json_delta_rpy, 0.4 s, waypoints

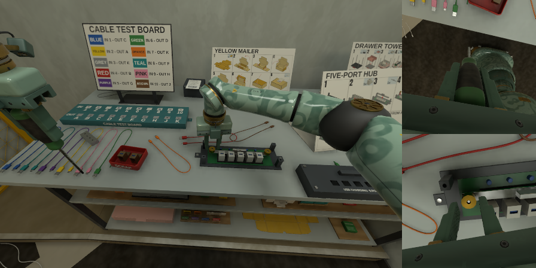R 562 -19 55, 0 -1 -100, 12 -99 1, 31. L 382 322 264, 0 0 -100, -2 -100 0, 29. Base. Camera 175 4 466, 74 3 -68, 5 -100 0

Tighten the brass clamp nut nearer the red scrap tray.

{"right": {"position": {"x": -0.2, "y": -0.3, "z": -15.4}, "rotation": {"roll": 0.0, "pitch": 0.3, "yaw": 13.5}}, "left": {"position": {"x": 0.0, "y": -0.1, "z": 0.3}, "grip": 0.17}, "base": {"forward": 0.1, "left": 0.0, "turn_left": 0.0}}
